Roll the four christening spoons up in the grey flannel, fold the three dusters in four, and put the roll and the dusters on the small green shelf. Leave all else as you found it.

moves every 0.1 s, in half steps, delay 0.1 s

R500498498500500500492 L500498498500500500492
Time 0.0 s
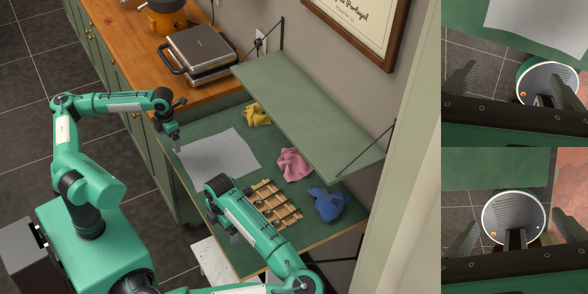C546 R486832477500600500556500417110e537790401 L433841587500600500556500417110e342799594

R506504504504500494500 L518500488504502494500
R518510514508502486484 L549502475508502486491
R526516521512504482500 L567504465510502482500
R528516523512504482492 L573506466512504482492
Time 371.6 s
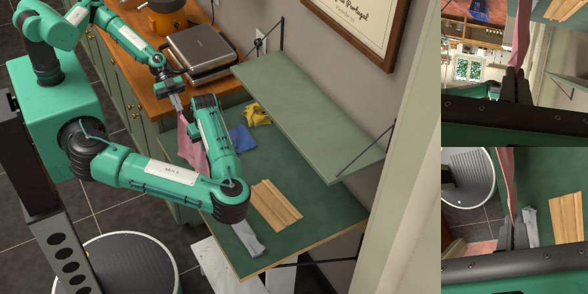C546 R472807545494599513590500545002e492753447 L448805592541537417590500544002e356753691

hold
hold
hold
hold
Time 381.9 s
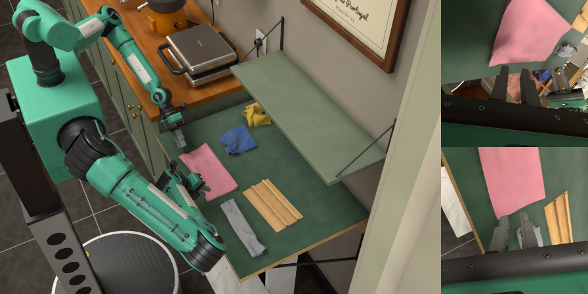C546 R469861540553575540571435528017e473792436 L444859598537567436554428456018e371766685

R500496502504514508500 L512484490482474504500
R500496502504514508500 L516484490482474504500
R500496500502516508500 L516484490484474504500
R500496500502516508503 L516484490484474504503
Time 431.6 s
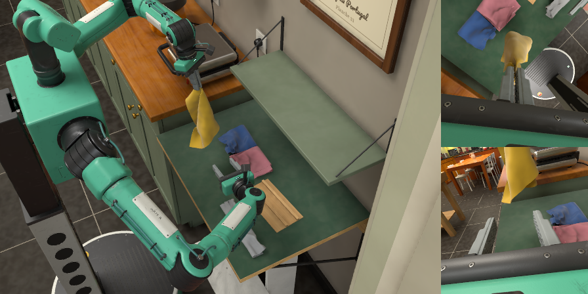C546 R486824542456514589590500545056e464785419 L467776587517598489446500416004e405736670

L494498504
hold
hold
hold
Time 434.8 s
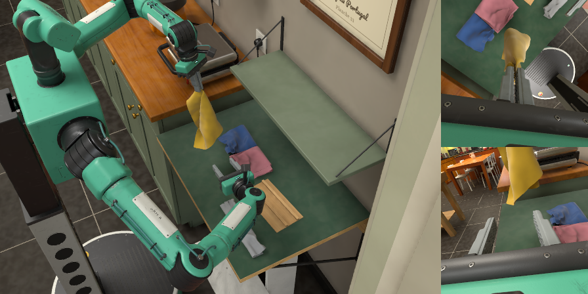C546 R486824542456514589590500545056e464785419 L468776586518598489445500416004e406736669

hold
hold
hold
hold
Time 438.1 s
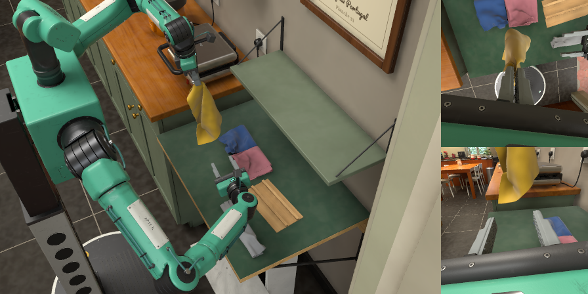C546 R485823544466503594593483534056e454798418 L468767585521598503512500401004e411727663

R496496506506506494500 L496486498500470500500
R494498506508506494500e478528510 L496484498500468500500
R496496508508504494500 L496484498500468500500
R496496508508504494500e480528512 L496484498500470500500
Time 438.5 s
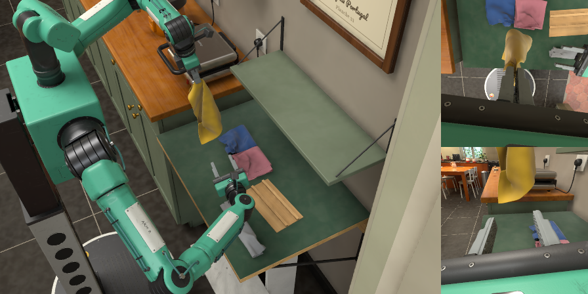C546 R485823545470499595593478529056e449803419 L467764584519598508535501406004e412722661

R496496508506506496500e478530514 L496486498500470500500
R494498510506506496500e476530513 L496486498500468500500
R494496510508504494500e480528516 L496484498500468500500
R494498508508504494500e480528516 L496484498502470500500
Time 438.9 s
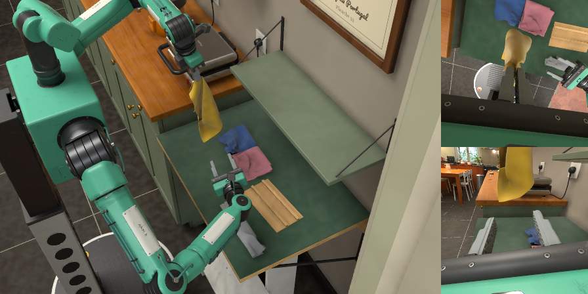C546 R484823547474495596593474524056e444808421 L467761584517598512556501417004e414719658

R496496510508506496500e478528516 L496486498500470500500
R494496510506506496500e478528518 L496488498500468500500e500474488
R494496512506506494500e478528520 L496488500500468498500e496458486
R494498512508504494500e478526522 L496488500500470498500e498466486
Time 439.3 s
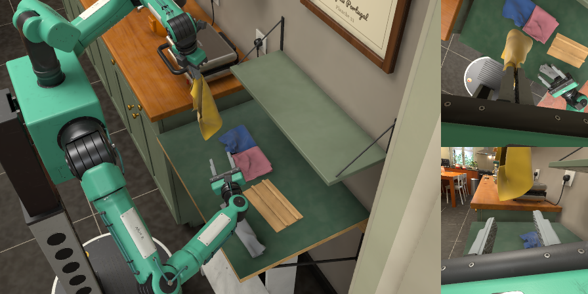C546 R484823549477491597593469519056e439814424 L467759583513598516574501433004e415714655

R494496512508504494500e479526524 L496490498500470500500e502482488
R496496512506506496500e480526522 L496492500500470500500
R494496514504504496500e486520518 L498492500500476500500
R494496514504502496500 L496494500500482500500
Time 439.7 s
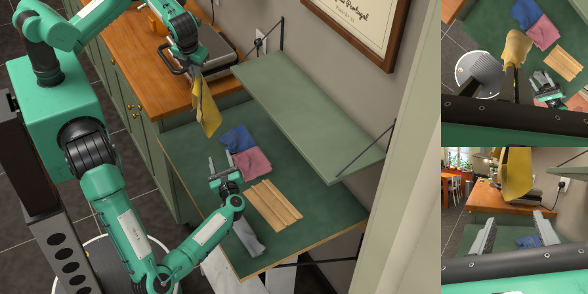C546 R483823551480486597592465514056e434820428 L467757583510598519588501452004e415708652

R494496516504502498500 L496494500500484500500
R492496516504502498500 L496494500500486500500
R492496518504502498500 L496494500500486500500
R492496518502504498500 L496496500500486500500
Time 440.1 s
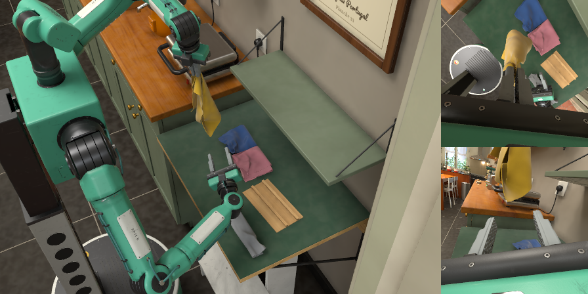C546 R482822555481484597592462511056e432823431 L467756582507598520593501463004e415707651

R492496518502504496500 L496496500500484500500e500488492
R492496520504502496500 L496496500500484500500e496480492
R492496522504502498500 L498496500500486498500e494478492
R492494520502502498500 L496496500500486500500e494480494
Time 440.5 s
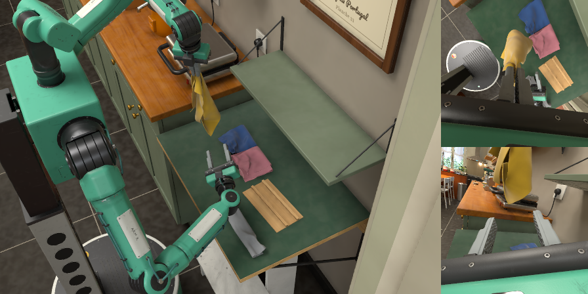C546 R481822559483482597591460508056e431825434 L467755582504598520597501474004e415705649

R494494512 L496496502
hold
hold
L498498500500498498500
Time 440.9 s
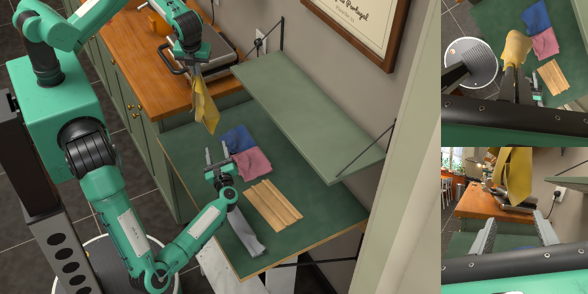C546 R480821561484481597591459507056e430826436 L467755582503598521598501480004e414702648

hold
L496498500500500500500
hold
L496500502
hold
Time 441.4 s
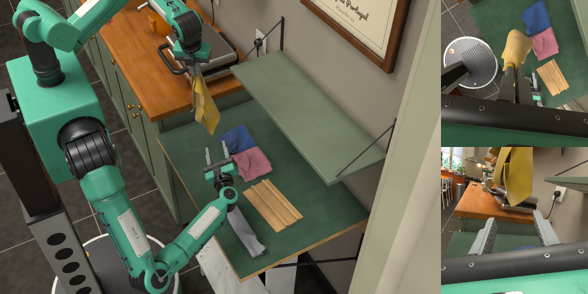C546 R480821561484481597591459507056e430826436 L467755582503598521598501480004e414702648

hold
hold
hold
hold
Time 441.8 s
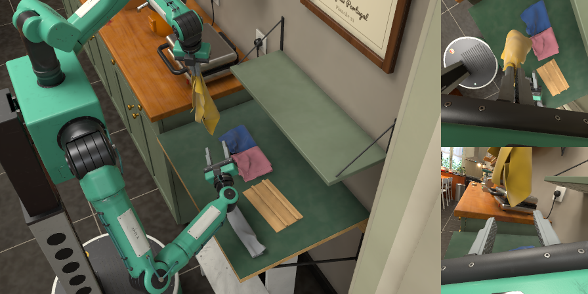C546 R480821561484481597591459507056e430826436 L467755582503598521598501480004e414702648

hold
R492492518500500500496
R483484536500500500492
R481482544e513506524
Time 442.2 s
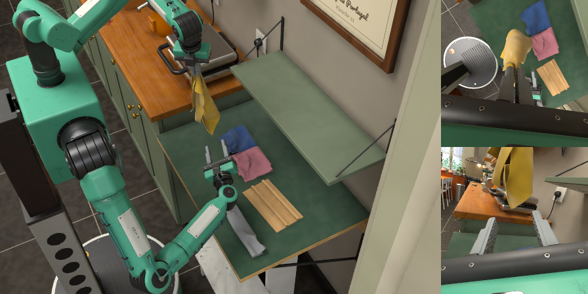C546 R479820564484481597591459507048e431827437 L467755582503598521598501480004e414702648

R481484542500500500496e516504522
R487486534e514504522
R491490528500500500496e512504520
R493492524e512504518
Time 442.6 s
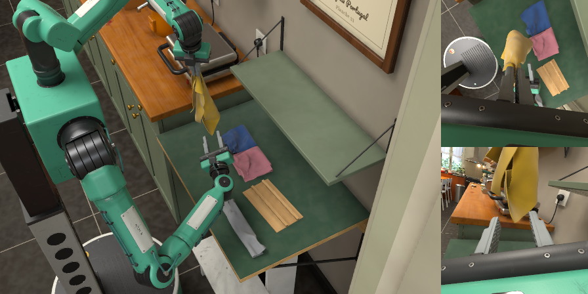C546 R476817572484480597591459507040e433828441 L467755582503598521598501480004e414702648

R493492524500500500496
R493492524
R493492524
hold
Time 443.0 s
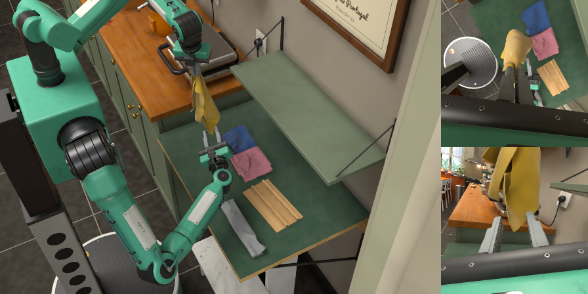C546 R476816577484480597591459507036e435829445 L467755582503598521598501480004e414702648

R496498504
hold
R498498500500500500491
hold
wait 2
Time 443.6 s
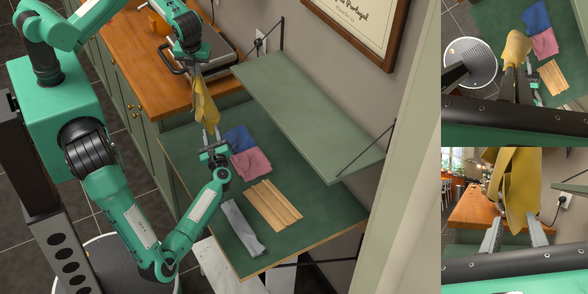C546 R475816578484480597591459507036e435829446 L467755582503598521598501480004e414702648

hold
hold
R496498500500500498491
hold
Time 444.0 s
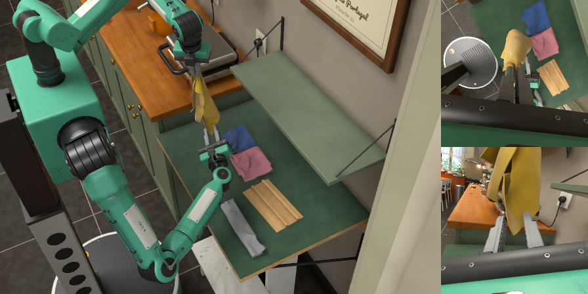C546 R475816578484480597591459507027e435829446 L467755582503598521598501480004e414702648

R498498500500500500500
hold
R498498500500500500491
hold
hold
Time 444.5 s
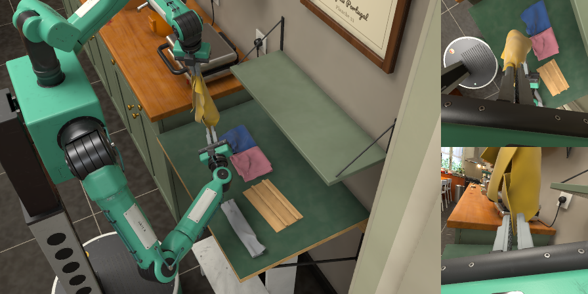C546 R475816578484480597591459507007e435829446 L467755582503598521598501480004e414702648

hold
R496498502500500500495
hold
hold
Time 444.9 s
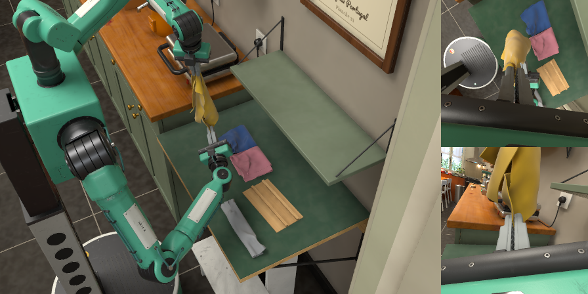C546 R475816578484480597591459507002e435829447 L467755582503598521598501480004e414702648

R498498500
hold
hold
hold
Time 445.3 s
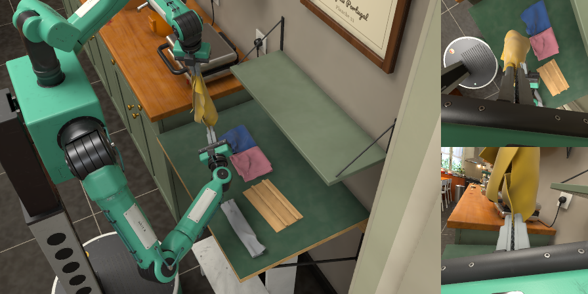C546 R475816579484480597591459507002e435829447 L467755582503598521598501480004e414702648

hold
hold
hold
hold
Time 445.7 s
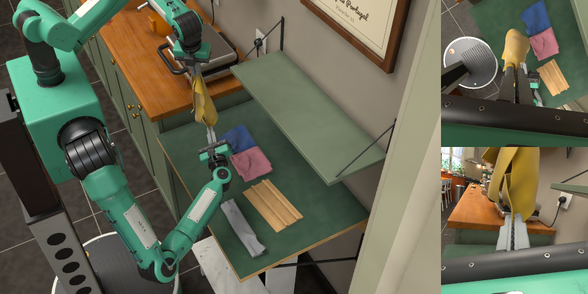C546 R475816578484480597591459507002e435829447 L467755582503598521598501480004e414702648

hold
hold
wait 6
R500492492492496506500 L496498504500512500500
R504486482486492512500 L494500506502526498500
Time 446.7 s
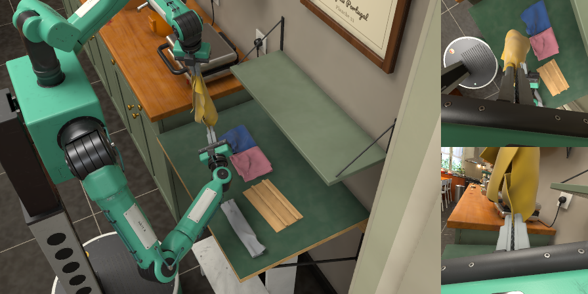C546 R475815578483481597591460508002e435829447 L467755582504598521598501479004e414702648

R506484478484490512500 L494502506502530498500
R502482480484490512500e553456469 L496504506502530498500
R502482482484490514500e555452469 L494504508502532498500
R502482482484488514500e549454475 L494504508502532498500
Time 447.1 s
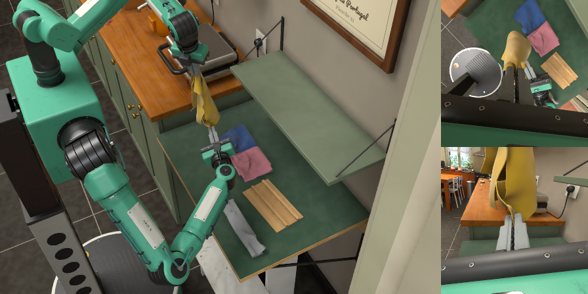C546 R477812574478491597594471518002e445821439 L467756583510597521590500457004e413703651

R502480482484488512500 L494504508500530500500
R504480482482490512500 L494506508500530500500
R504480482484490514500 L494508506502530498500
R502478482484490514500 L494508506502532498500
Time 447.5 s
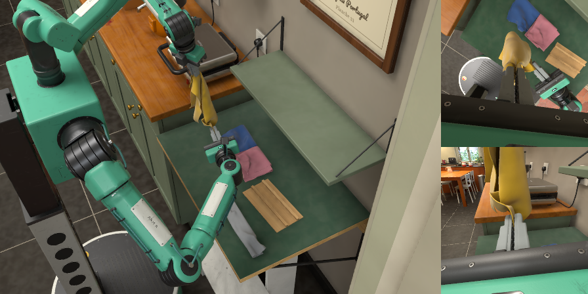C546 R479808570471501596594483528002e454811433 L466757585515597519578500438004e411706654

R500478484484490514500 L492506508502532498500e490508516
R500478484484490512500 L492506508502530498500e488508518
R502476484484490508500 L494508508502530498500e488512520
R502476486482492504500 L494510508500530496500
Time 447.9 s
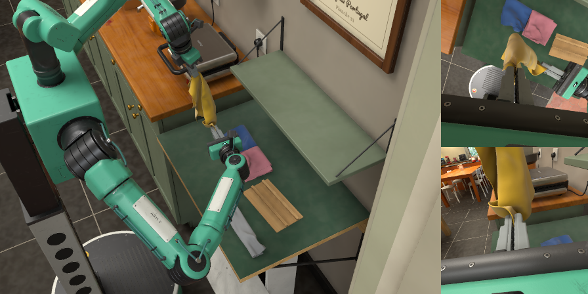C546 R479804566464509593593496536002e461802430 L465759586520597516561501421004e409707658

R502476484482494498500 L494510508500530494500
R500476484482496494500 L490510508502530492500
R500474482482498492500 L490512508502530492500
R502472482482498492500 L490514510500530492500
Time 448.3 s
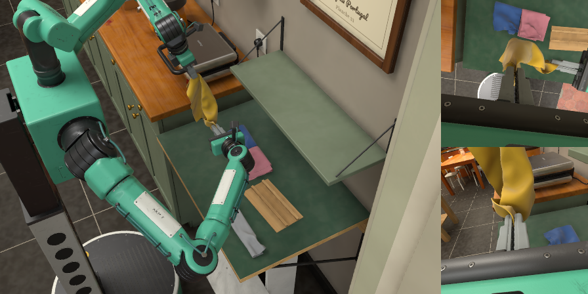C546 R480799562461522589592500540002e467792427 L464762588528595512541499409004e406711663

R502472484480498492500 L490516510500530492500
R502472484480496492500 L492516510500528490500
R502472484482496492500 L492516510502528490500
R500470484482496490500e520458498 L490518508502530492500
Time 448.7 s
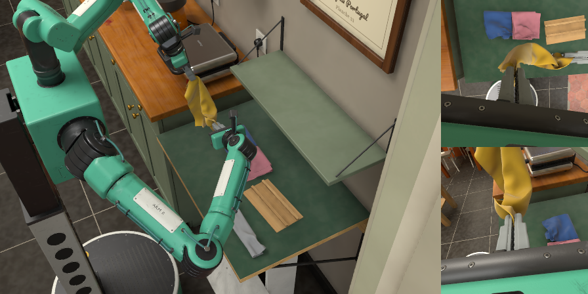C546 R482793558461537584591500542002e471782425 L463766590536593506520498402004e401716668

R500470486482498490500 L490520506500530492500
R500470488482498492500 L490520506500530492500e473522523
R498472490482496492500 L492520506502530492500
R498472490480496492500 L492520504500530492500
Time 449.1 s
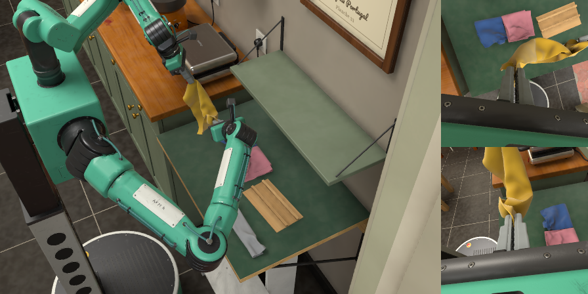C546 R482787555463550578590500543002e475774425 L462770591542591498497499400004e396721674

R496470494480498492500 L494522504500530490500
R494472498482498492500 L494520502500528490500
R494472498480498490500 L494520500496526488500
R494470498476500487500 L496522498492526486500
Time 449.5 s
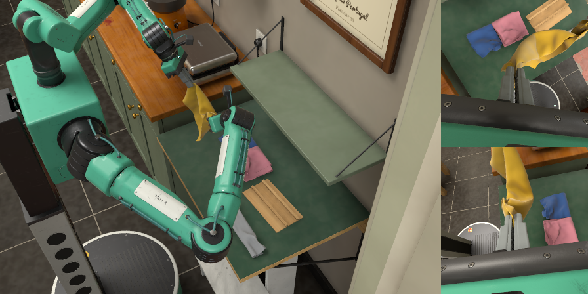C546 R482781554465563569589500545002e479768428 L461775592547588488475500403004e391726678

R494468500476500487500 L496524498490526486500
R494468502476500487500 L496524498490526486500
R494470500476500487500 L496526496492526484500
R492470500476498487500 L496526496492526484500e466536515
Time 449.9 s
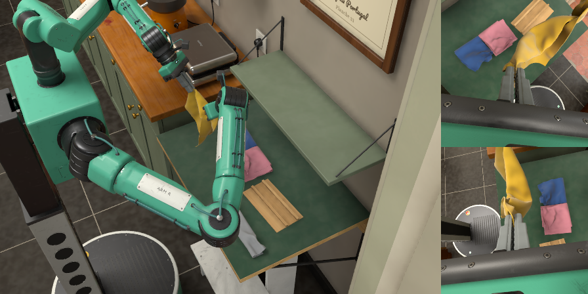C546 R481774554472578557590500544002e485761434 L461781591552581473457498410004e383735683

R492470500476498487500 L498526494490526486500e468532515
R494472500476500487500 L498528494490526486500e470532511
R494476500476500489500 L498530494492526484500
R494480502476500489500 L498530494490526484500
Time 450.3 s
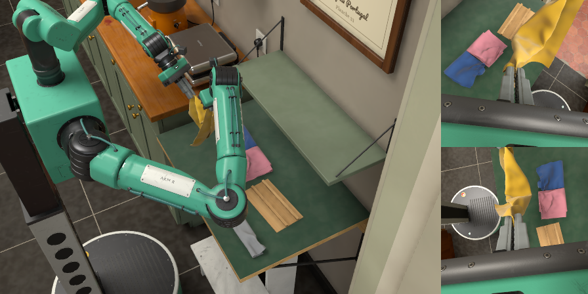C546 R480768554479589541589500545002e491753444 L461788590554573458439498421004e376743687

R494482502476500487500 L500530492488524486500
R492484502474500485500 L500534488486520484500
R492488504472500485500 L500538484482518482500
R492490506474500485500 L500538484480516484500
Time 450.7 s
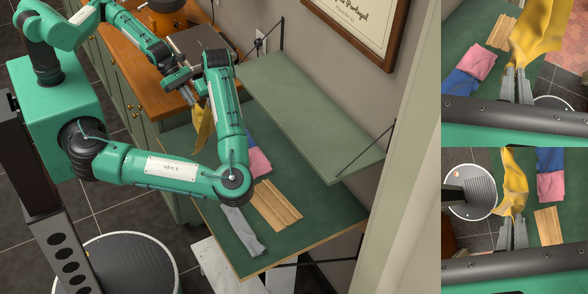C546 R479765554488596524589500545002e495746454 L461795588553562442426500432003e370751688

R494492506474500487500e511462552 L502534486480514484500
R494494504478500490500e505450544 L500530488482510484516
R494496502486498494500 L498522494484506488500
R496498500494500496500e500476510 L494514500488502492528
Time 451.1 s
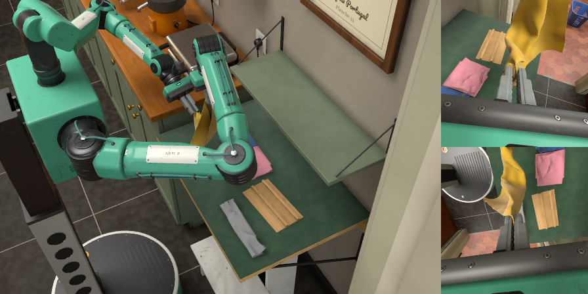C546 R478764556497600506589500545002e497737465 L462803586554546429420500440018e367759688

R498498500498500498500 L494510502490500492500
R498498498498500498500 L494510502492500492514
Re500492502 L494512504492500494500
R498498500498500500500 L492514506490500492500
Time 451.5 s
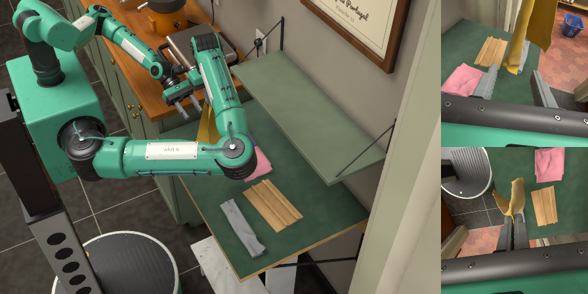C546 R478764556498600504589500545002e497733467 L461806587556538426420500440050e363765688

Re498486504 L490518510488500492500
L488520514488500492504
L486524516488500490500
L484528518488500490500
